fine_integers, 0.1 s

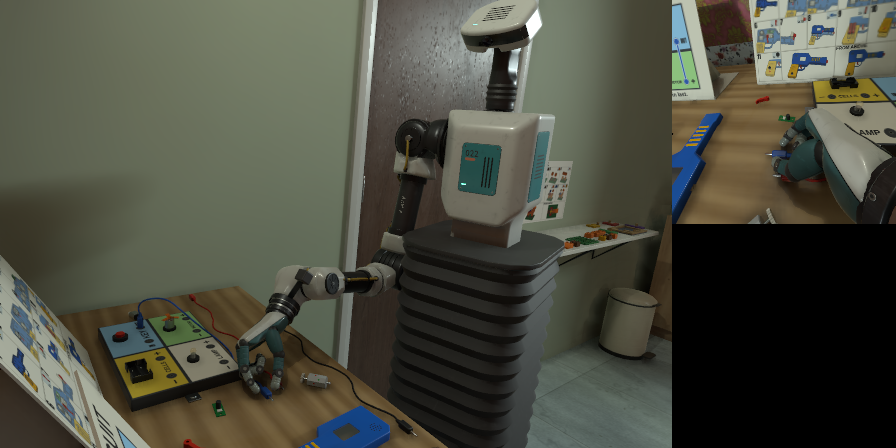R 542 -171 20, 32 60 -73, 89 -46 0, 10, tips 16 29 124, 15 64 125, 7 44 74, -10 40 66, -21 40 59. Base. Camera 1079 367 501, -78 -58 -22, -61 79 7
54165,-17064,2014,-22371,-13581,-8810,1006,1561,2900,12433,1524,6440,12519,661,4370,7384,-1007,4005,6623,-2107,3952,5936,0,0,0

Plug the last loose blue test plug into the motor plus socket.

54100,-17055,1497,-22375,-13574,-8801,968,1561,2886,12430,1546,6506,12497,656,4385,7392,-1015,4006,6555,-2078,3949,5944,-6,11,3
